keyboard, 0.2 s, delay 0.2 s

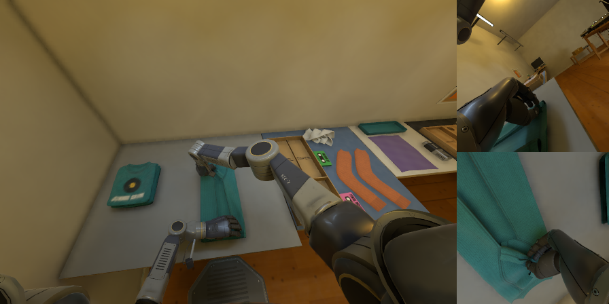R -84 700 474, 51 70 50, -67 69 -27, 8, tips 15 36 124, 21 58 126, 2 59 126, -13 61 122, -30 62 110. L 32 708 156, 65 75 8, -75 66 -10, 5, tips 14 -39 123, 22 -57 126, 4 -60 126, -12 -59 122, -30 -63 110. Base. Camera 740, 0 76 65, 100 0 0

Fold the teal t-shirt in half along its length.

R> a4 r3 s3 z27 thumb 0 2 0 middle 0 2 1 ring 1 1 -1 little 1 2 -1 L> a4 r2 s1 z28 thumb 0 -1 0 ring 0 -2 0 little 0 -1 0
